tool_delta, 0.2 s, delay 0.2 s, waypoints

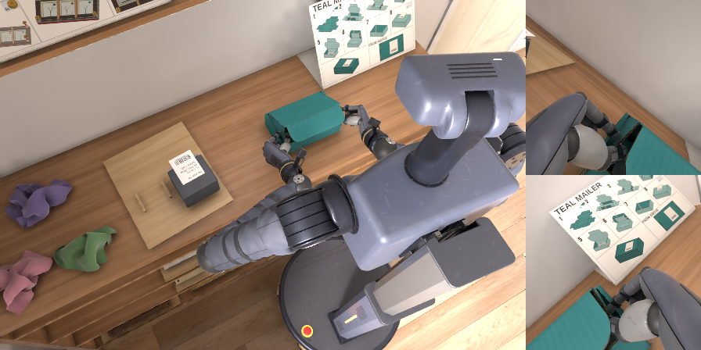R 229 1085 761, -84 37 40, 43 0 90, 0, tips 17 37 125, 16 57 126, 6 45 62, -10 43 56, -22 42 51. L 45 1084 679, 27 36 89, 96 1 -29, 2, tips 15 -32 126, 17 -54 126, 6 -45 63, -10 -43 56, -22 -42 51. Base. Camera 1171, -1 90 44, 100 1 0

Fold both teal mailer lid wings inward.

R499497503503499500506t499493499i498507499m500500501r500500501l501500500 L497503505497498500507t500506500i499492500m500500501r500501500l501501501 B500500500
